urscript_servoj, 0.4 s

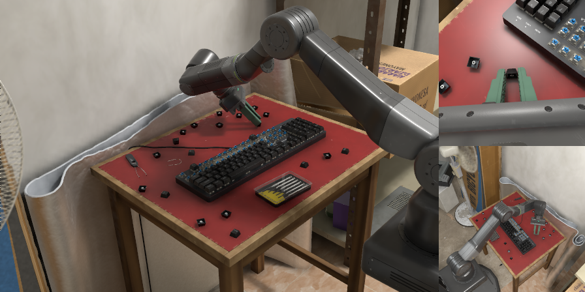R joints -5 70 43 -24 99 -35, 667 -100 22, -47 -43 -77, -68 74 0, 18. Torso joints 323. Base. Camera -246 918 710, 63 -60 -49, -71 -71 -5
servoj([-0.0789, 1.2210, 0.7535, -0.4127, 1.7346, -0.6123])
rq_move(214)
set_torso([0.323])
set_base([0.000, 0.000, 0.0000])

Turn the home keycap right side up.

servoj([-0.0797, 1.2202, 0.7535, -0.4130, 1.7369, -0.6123])
rq_move(220)
set_base([0.000, 0.000, -0.0001])
